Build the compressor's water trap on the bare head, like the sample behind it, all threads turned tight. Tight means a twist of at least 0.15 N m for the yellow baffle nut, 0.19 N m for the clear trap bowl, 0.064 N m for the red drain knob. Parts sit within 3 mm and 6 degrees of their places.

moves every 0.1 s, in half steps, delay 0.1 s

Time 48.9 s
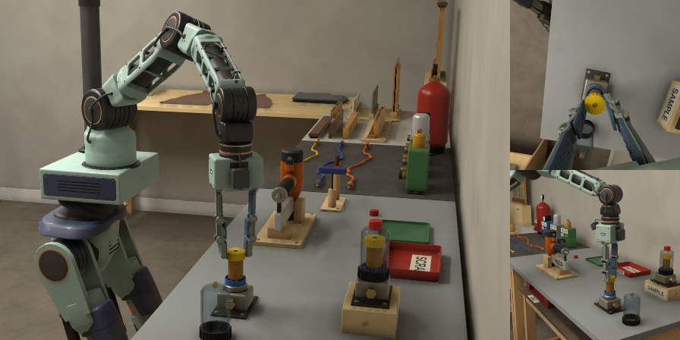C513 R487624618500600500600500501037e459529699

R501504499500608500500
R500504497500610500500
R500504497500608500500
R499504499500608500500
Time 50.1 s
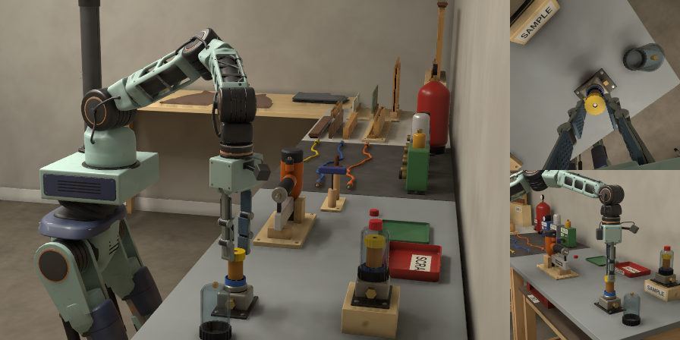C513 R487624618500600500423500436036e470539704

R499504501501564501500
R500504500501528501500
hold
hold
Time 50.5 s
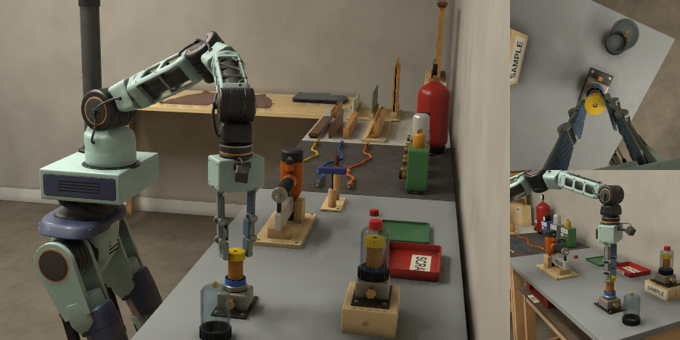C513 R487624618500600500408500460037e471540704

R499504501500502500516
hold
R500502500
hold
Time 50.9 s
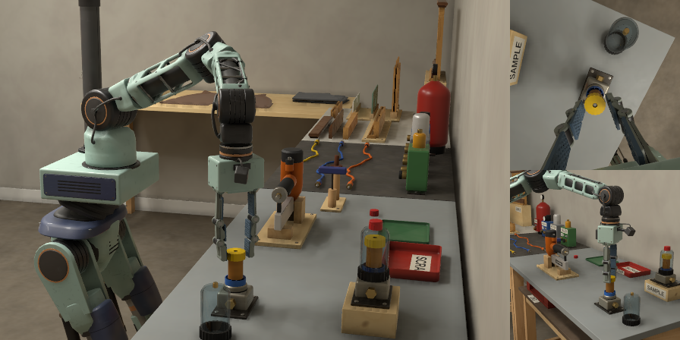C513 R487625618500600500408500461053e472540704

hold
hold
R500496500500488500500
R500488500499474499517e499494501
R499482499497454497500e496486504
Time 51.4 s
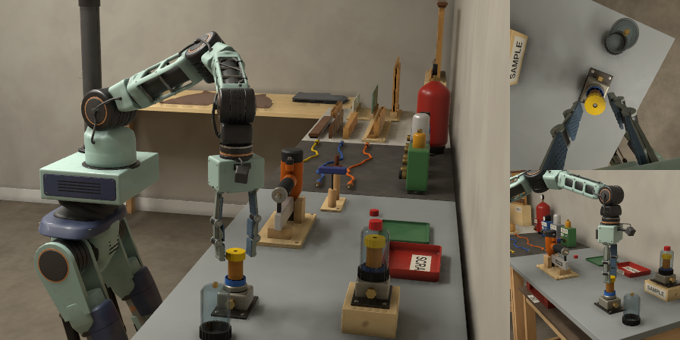C513 R487624618500600500411500455053e471539704

R499478499496434499500
R498476496494414500500
R498478493492404500500
R497480489490400502500
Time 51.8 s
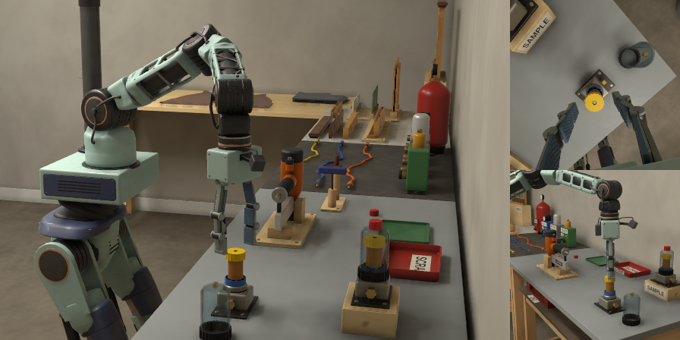C513 R487620618501600497439499421070e469535705

R497482489490400502500
R495484485489398503500
R495486482487398505500e480478498
R495488482487398507500e482482496
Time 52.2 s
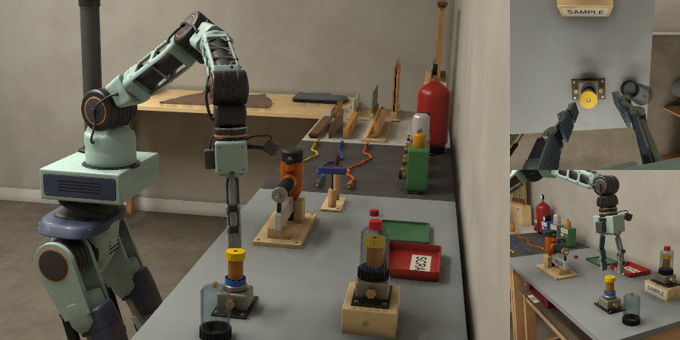C513 R485616614505599491520490403070e463527705

R494492480486398509500e479482493
R494492478486398509500
R495494479486400512500
R495496479485400513500
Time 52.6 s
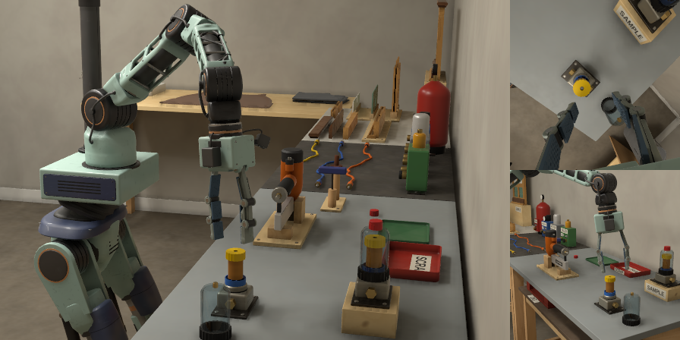C513 R484614610507599486583486445070e458524703

R492498479483398515500
R492498479483400515500
R494498478483398517500
R494498478482400519500
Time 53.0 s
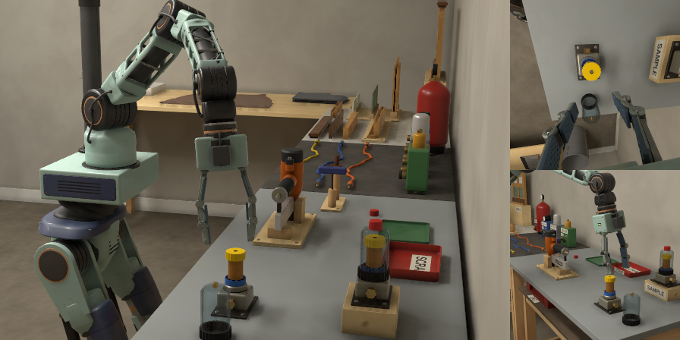C513 R483613605509598480598495519070e452521700

R494500478482402519500
R494502478482402522500
R494502478481402523500
R495502479481402523500e481494491
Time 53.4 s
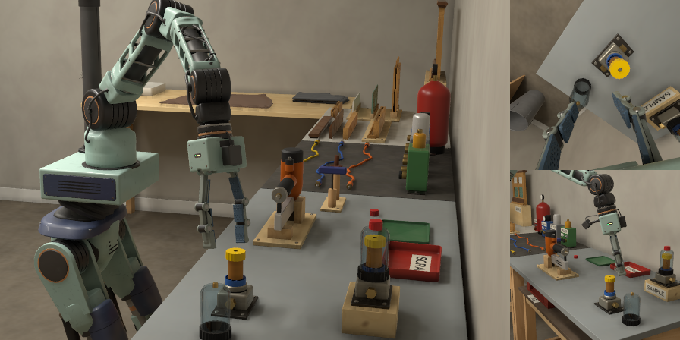C513 R482614600511596475557515581070e446519697

R494502480481404526500e481496491
R494506480479404527500
R492506479479406527500
R492504479480404530500
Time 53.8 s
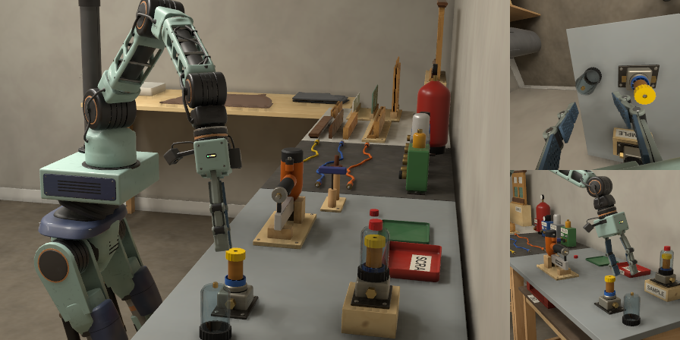C513 R480615596512594470486532594070e441518694

R495504479478404532500
R495504479477406533500
R492506479477406533500
R494508480477406536500
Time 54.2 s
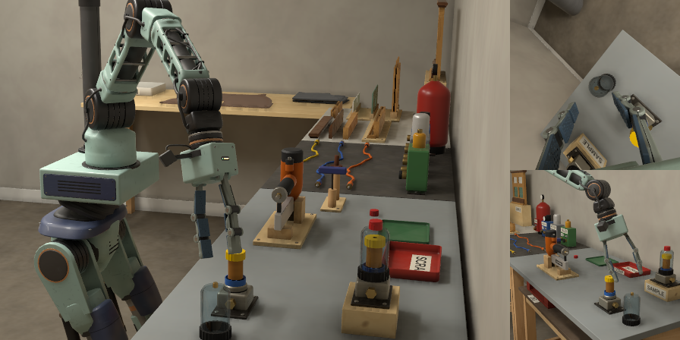C513 R479616591514592464421532553070e435518691

R494510480478410537500
R497510483478416534500
R497508486482428530500
R497508492486446523500
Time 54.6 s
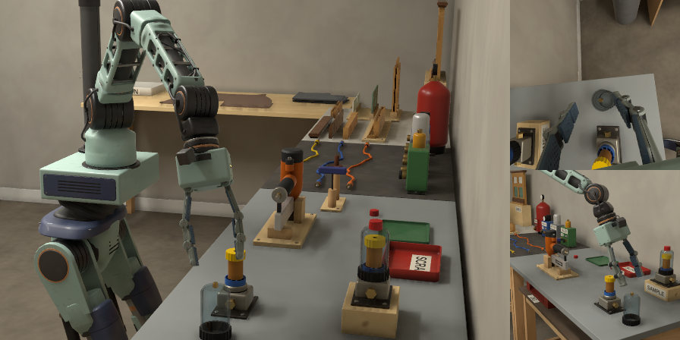C513 R478618587515590459401511488070e430519688

R498506493492468514500
R500502497496484507500
R500500500
hold
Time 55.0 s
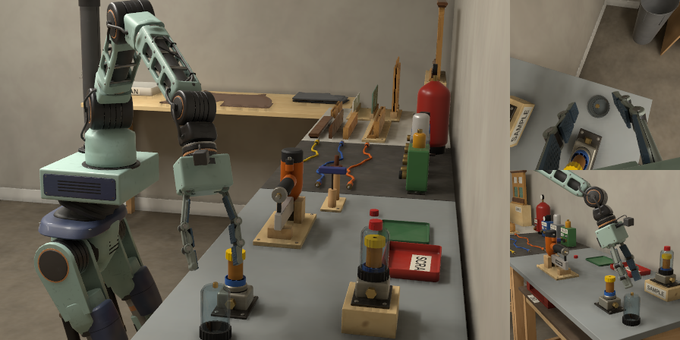C513 R478619586516589458406500466070e429520687

hold
R499508499e491502495
R499518499e490508490
R500534500e493514487
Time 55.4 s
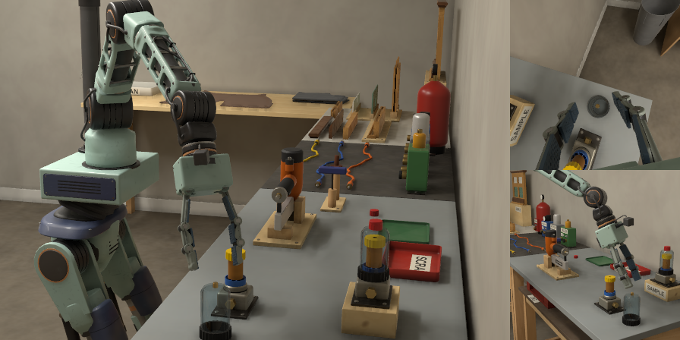C513 R477619586516589458406500466070e428520686

R501548501e492520482
R501558501e495524479
R500560500e502526480
R500550500
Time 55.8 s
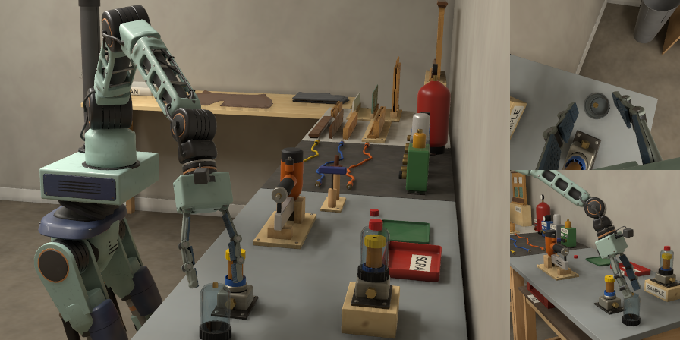C513 R477631586515589458406500466070e427525681

R500538500
R500524500
R500512500
hold
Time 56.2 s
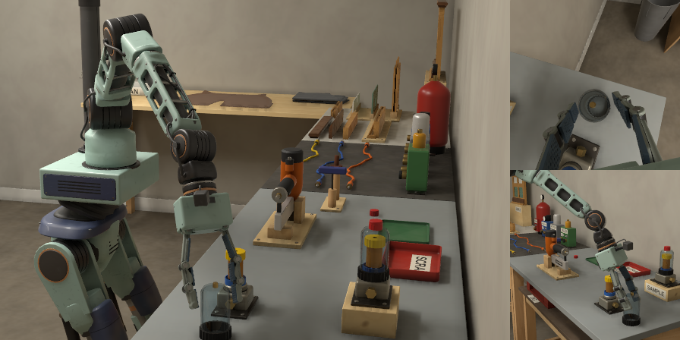C513 R477638586516589458406500466070e428528680

hold
hold
R500500500499500501478
hold
hold
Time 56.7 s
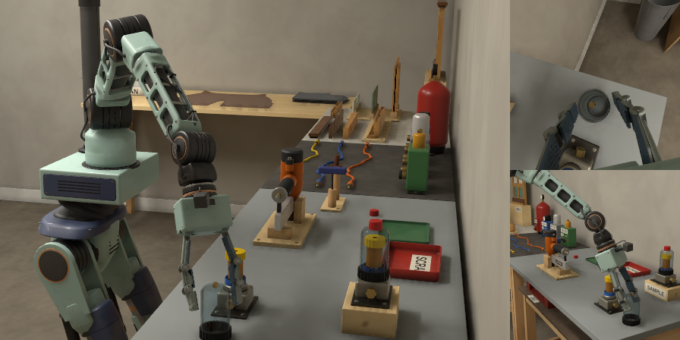C513 R477638586515589457406500466068e429528680

hold
hold
R500498500
R500492500500500500494
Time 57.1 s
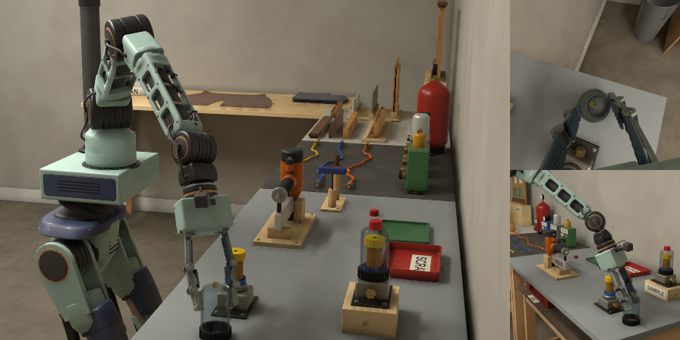C513 R477638586515589457406500466053e429528680

R500480503
R502458507
R503436511500502500500
R506418522500504500500
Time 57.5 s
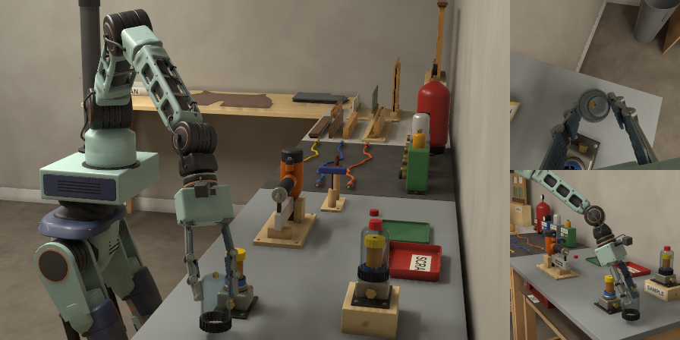C513 R478630588515589457406500467053e428523683

R509408537500504500500
R514408552500504500500
R517414563500506500500
R519428576501506501500
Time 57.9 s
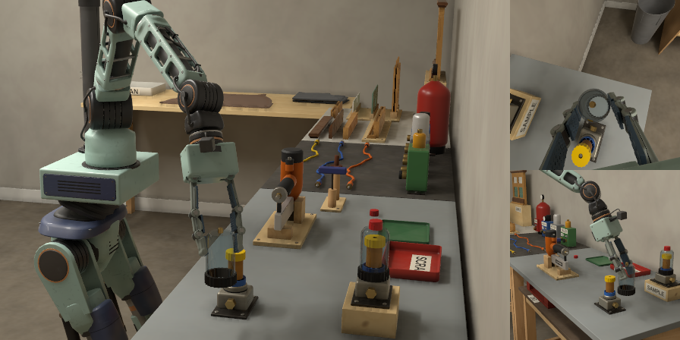C513 R481610598514589456404500470053e427510695

R522446582501506501500
R522468579
R519488573503504500500
R513506553
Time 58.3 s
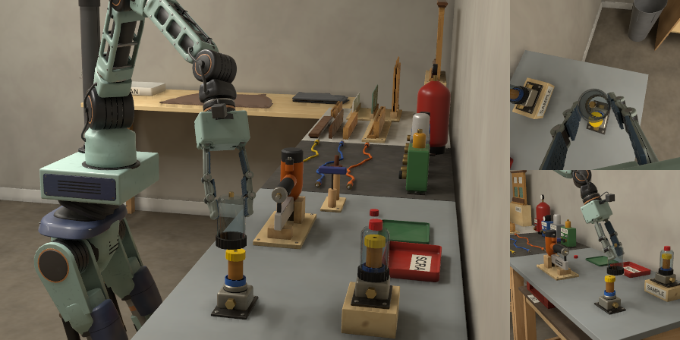C513 R485602613512589456404500473053e427503706

R508514532500502500500
R506510514
hold
hold
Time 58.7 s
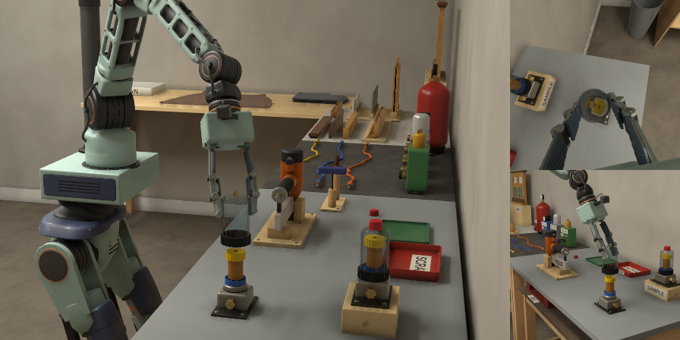C513 R486604619511589455403500475053e428501710

hold
R500508500
R500518500
R500532500
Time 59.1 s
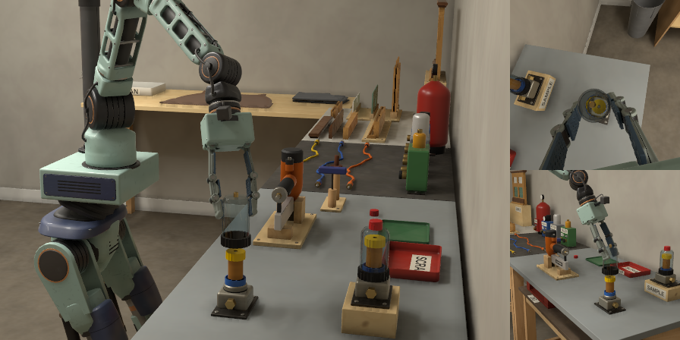C513 R486606619511589456403500475053e429501710

R500544500
R500556500
R500562500
R500560500
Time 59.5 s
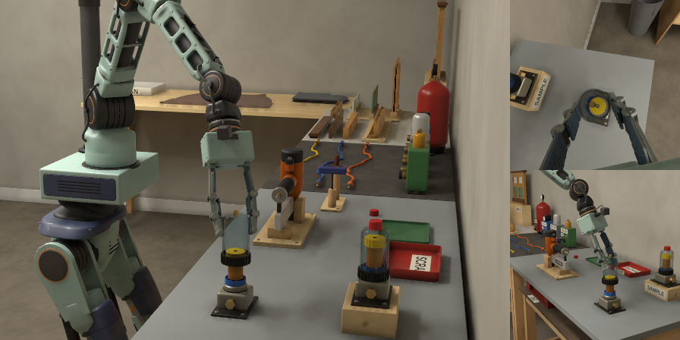C513 R486618619511589456403500475053e433505706

R500548500
R500534500500502500500
R501524501501504499500
R500514500500512500500
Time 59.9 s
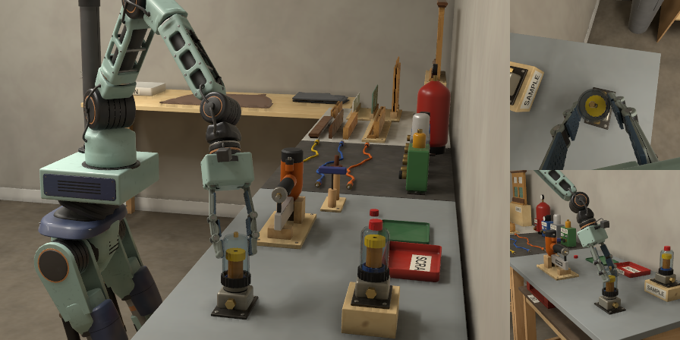C513 R486626619511589456403500476053e436508704

R500508500500520500500
R503504500500528500500
R503506500501534501500
R503506500501536501500
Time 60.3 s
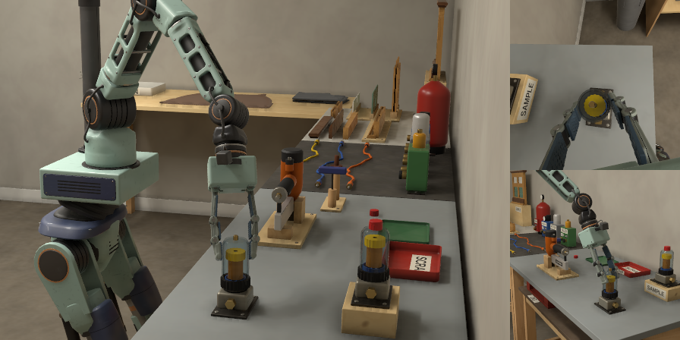C513 R486626619504589454400500492053e441509706

R501506499501536499500
R500506500501534499500
R500506500500530500500
R500506500500522500500
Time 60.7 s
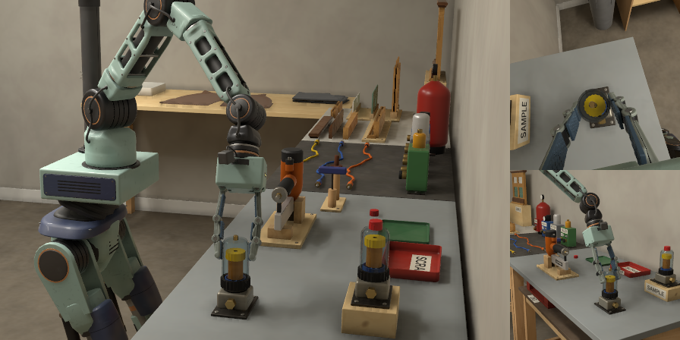C513 R487626619490589455402500520053e449513707

R500506500501514499500
hold
R500506500
hold
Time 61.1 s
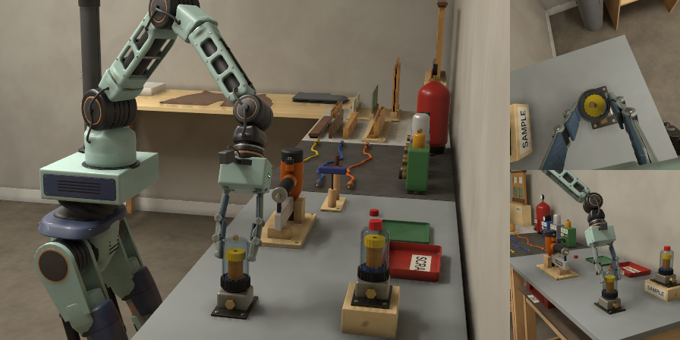C513 R487626619488589456403500526053e451514707

hold
R500504500500500500517
R500502500
R500502500504494498500
R499498499508488497500
R497498497514478497500
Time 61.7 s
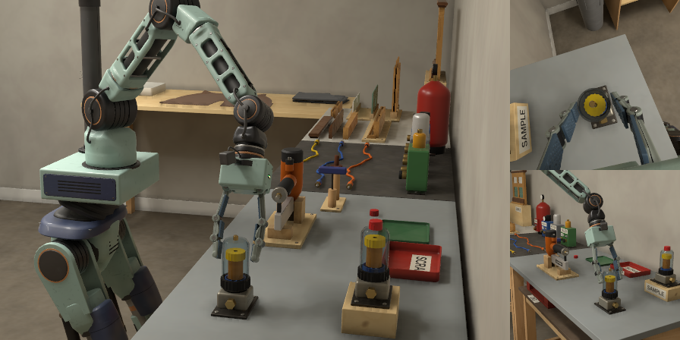C513 R487627619489589457403500525070e450514707

R499500499520468497500
R499500499525458499500
R498500496528452499500
R498502496531448502500
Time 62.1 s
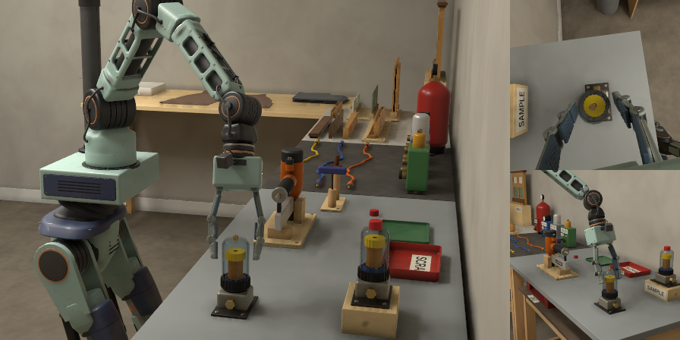C513 R486627619498595468400499502070e440513699

R498502496531448505500
R501502499527454506500
R501502499523460508500
R500502500516472507500
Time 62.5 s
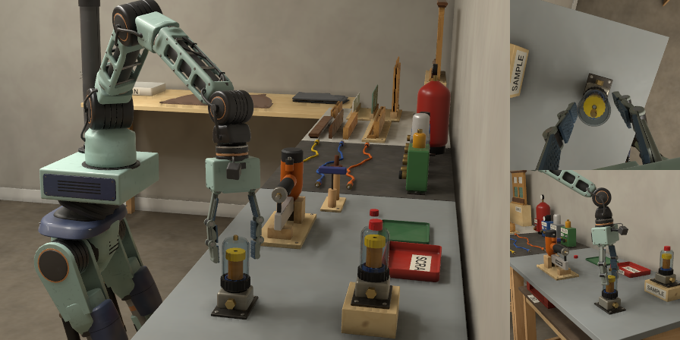C513 R486627618502600493408500462070e433524684

R499502499510482504500
hold
hold
R499502501500500500500
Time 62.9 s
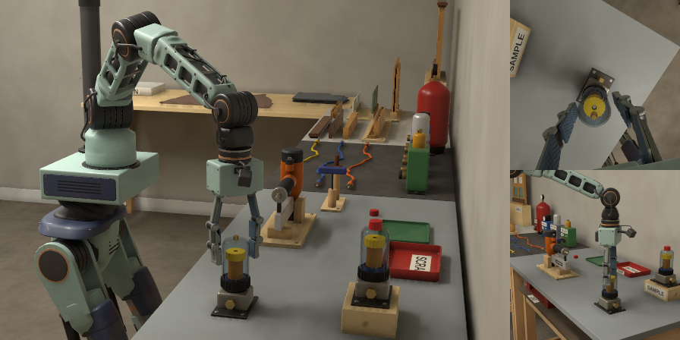C513 R486627618500600500413500451070e433527682

hold
R500500500500500500478
R503500500
R503502500
hold
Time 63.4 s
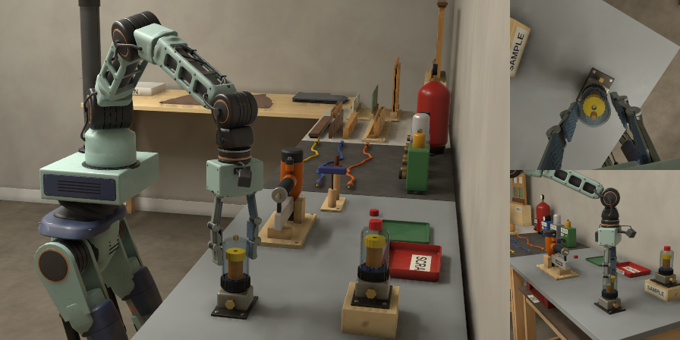C513 R487627618500600500413500451053e434527682

R500504500500508500500
R500504500500546500500
R500504500501588501494
R500504500501606501500
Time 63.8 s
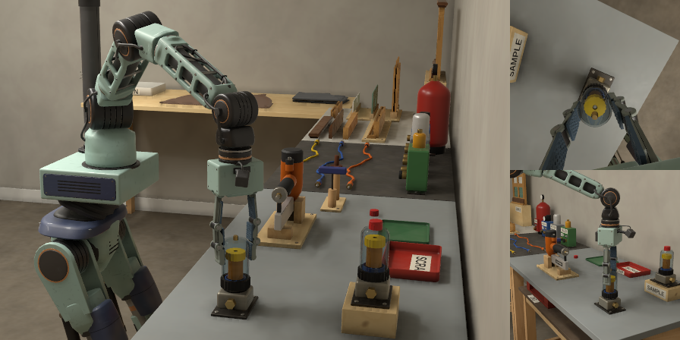C513 R487627618500600500404500473053e435527683

R500504500500612500500
R501504501500614500500
R501504501500612500500
R501504501500612500500
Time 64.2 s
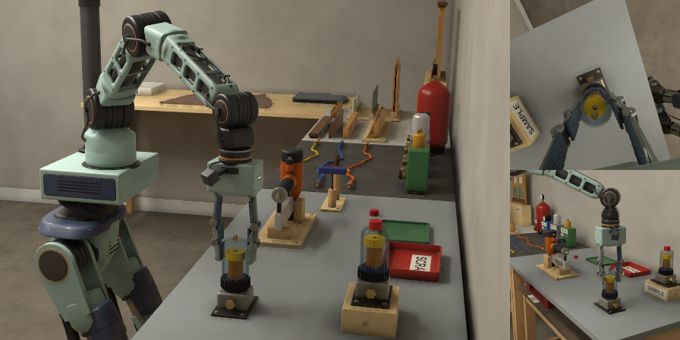C513 R486627618500600500415500553053e440526687

R501506501500614500500
R501506501500614500500
R501506501501610499500
R501506501501612499500
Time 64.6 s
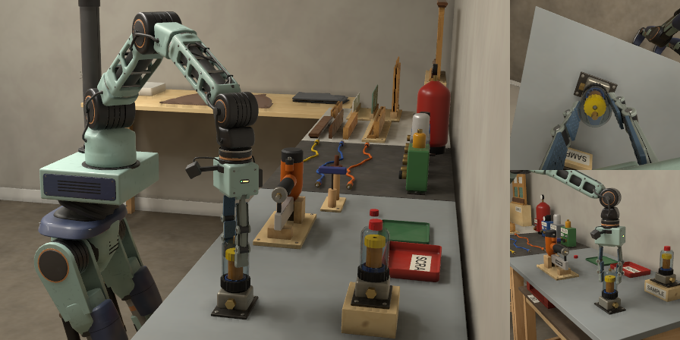C513 R486627618500600500483500599053e445526690

R501506501501612501500
R503506500501612501500
R503506500503612500500e530510515
R500506500501612499500
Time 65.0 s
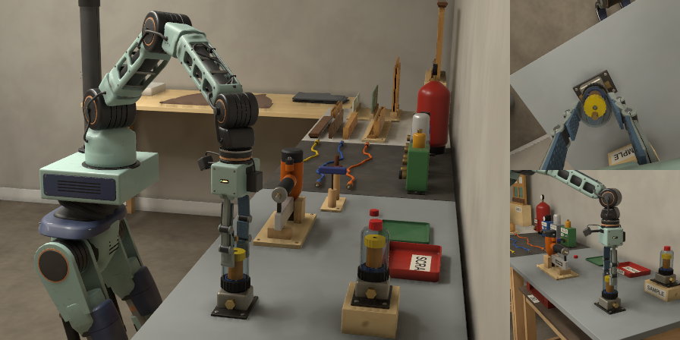C513 R486627618500600500562500579053e450527693

R501506501500612500500
R500506500500612500500
R500506500500612500500
R500506500500612500500
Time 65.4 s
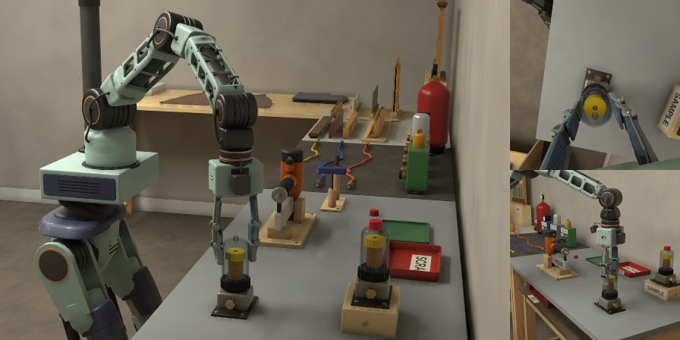C513 R487627618500600500600500507053e455528696

R500506500501612499500
R500506500501612499500
R500506500500612500500
R500506500500612500500
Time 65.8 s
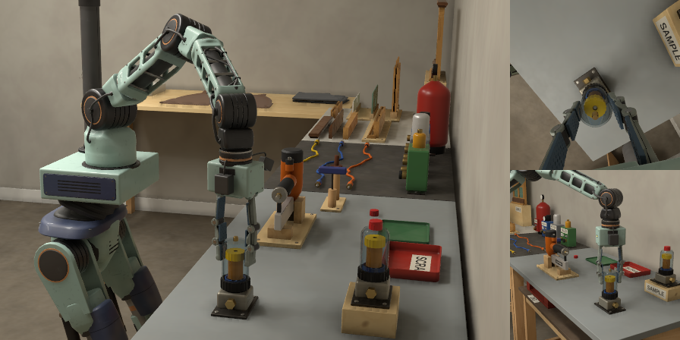C513 R487627618500600500572500430053e460530698

R500506500500610500500
R500506500501612501500
R499508501501614501500
R499508501501612501500
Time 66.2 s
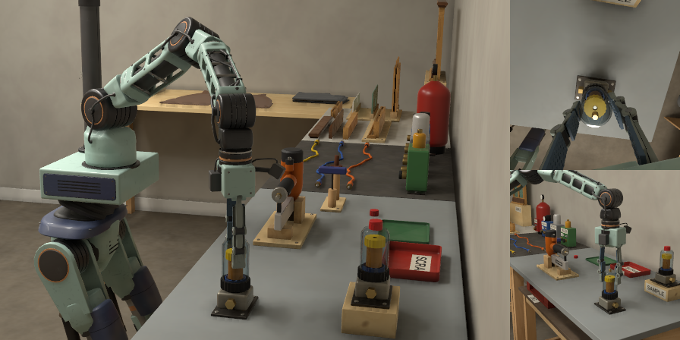C513 R487627618500600500497500400053e464533700

R499508501501612501500
R499508501501614501500
R499508501501604501500e523524511
R499506501501566501500
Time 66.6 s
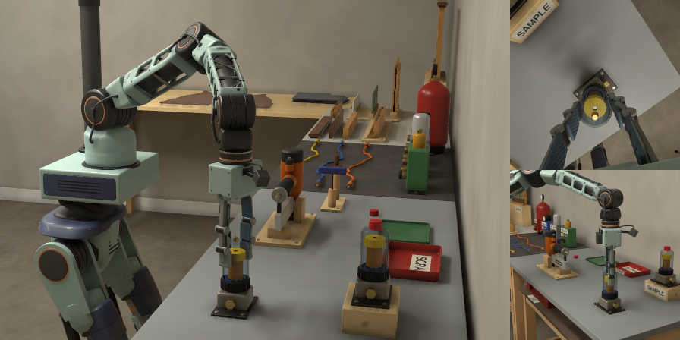C513 R487627618500600500424500435053e468537702

R500506503501524501500
hold
hold
R499506501500500500517
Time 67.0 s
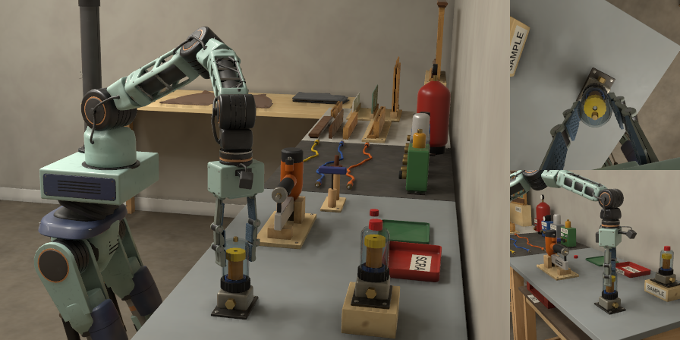C513 R487627618500600500413500451053e469537702

R499506501500492500500
R499506501501454501500
R500502500500414500500
R500498500500396500500
